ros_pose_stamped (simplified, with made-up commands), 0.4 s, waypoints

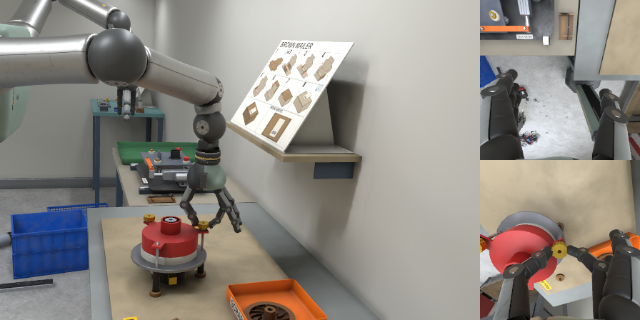R 575 -231 157, 0 0 -100, 95 -31 0, 20, tips 0 -20 144, 23 83 143, 0 17 146, -23 83 143. L 398 392 312, 0 0 -100, 0 -100 0, 126, tips 0 76 145, 23 -74 147, 0 -74 147, -23 -74 147. Base. Camera 372 -1280 572, 25 94 -23, 97 -24 8
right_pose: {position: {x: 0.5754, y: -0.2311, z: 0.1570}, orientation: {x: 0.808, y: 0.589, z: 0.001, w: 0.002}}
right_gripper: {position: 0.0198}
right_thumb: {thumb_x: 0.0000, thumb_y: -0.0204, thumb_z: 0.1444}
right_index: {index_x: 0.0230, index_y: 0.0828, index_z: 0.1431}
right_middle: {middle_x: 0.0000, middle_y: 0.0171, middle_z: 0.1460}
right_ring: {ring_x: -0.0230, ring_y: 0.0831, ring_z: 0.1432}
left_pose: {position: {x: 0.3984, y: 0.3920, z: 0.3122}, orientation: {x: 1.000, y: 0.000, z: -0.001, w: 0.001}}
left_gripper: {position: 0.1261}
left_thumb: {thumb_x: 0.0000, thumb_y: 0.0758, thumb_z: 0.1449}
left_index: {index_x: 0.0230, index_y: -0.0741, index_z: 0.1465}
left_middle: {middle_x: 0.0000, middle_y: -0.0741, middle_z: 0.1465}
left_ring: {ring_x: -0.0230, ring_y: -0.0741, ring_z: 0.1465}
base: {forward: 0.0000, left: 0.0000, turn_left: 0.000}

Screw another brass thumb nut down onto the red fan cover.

right_pose: {position: {x: 0.5751, y: -0.2307, z: 0.1575}, orientation: {x: 0.794, y: 0.608, z: 0.004, w: 0.004}}
right_gripper: {position: 0.0071}
right_thumb: {thumb_x: 0.0000, thumb_y: -0.0214, thumb_z: 0.1444}
right_index: {index_x: 0.0230, index_y: 0.0819, index_z: 0.1433}
right_middle: {middle_x: 0.0000, middle_y: 0.0182, middle_z: 0.1460}
right_ring: {ring_x: -0.0230, ring_y: 0.0821, ring_z: 0.1432}
left_pose: {position: {x: 0.3984, y: 0.3920, z: 0.3121}, orientation: {x: 1.000, y: 0.000, z: 0.000, w: 0.001}}
base: {forward: 0.0001, left: 0.0001, turn_left: 0.000}
